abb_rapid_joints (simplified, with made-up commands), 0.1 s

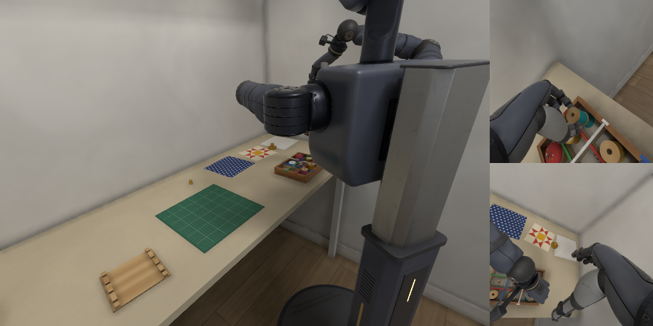R joints 112 50 -80 119 -96 88 -121, 478 -149 401, 0 0 -100, 98 19 0, 96, tips 15 -12 123, 21 106 124, 4 106 125, -13 107 122, -28 104 102. L joints 91 -1 -118 80 98 -25 -2, 476 -170 75, 0 0 -100, -18 98 0, 13, tips 15 -27 124, 15 -66 125, 7 -45 62, -10 -42 56, -22 -41 51. Torso joints 714. Base. Camera -426 489 542, 87 -27 -42, -32 -95 -6
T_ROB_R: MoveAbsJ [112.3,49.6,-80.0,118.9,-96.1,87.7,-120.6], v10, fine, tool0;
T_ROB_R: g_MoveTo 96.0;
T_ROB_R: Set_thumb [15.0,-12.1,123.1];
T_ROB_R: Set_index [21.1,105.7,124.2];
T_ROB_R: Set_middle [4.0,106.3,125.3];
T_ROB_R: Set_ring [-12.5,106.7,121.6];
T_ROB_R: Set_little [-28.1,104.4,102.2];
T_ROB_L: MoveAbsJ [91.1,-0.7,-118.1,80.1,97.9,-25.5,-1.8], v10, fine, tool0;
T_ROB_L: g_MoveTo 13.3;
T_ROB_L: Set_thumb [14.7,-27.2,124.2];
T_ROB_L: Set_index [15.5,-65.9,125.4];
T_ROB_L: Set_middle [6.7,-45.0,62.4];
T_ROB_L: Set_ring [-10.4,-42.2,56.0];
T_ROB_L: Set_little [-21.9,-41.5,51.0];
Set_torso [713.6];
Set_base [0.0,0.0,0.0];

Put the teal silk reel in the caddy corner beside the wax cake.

T_ROB_R: Set_thumb [14.9,-12.0,123.1];
T_ROB_L: MoveAbsJ [90.6,-0.9,-118.4,79.7,97.4,-25.1,-1.7], v40, fine, tool0;
T_ROB_L: g_MoveTo 0.0;
T_ROB_L: Set_thumb [15.9,-40.6,120.3];
T_ROB_L: Set_index [17.2,-52.4,121.5];
T_ROB_L: Set_middle [6.8,-44.3,63.2];
T_ROB_L: Set_ring [-10.6,-42.4,55.8];
T_ROB_L: Set_little [-21.6,-41.5,50.9];
Set_base [-0.1,0.0,0.0];
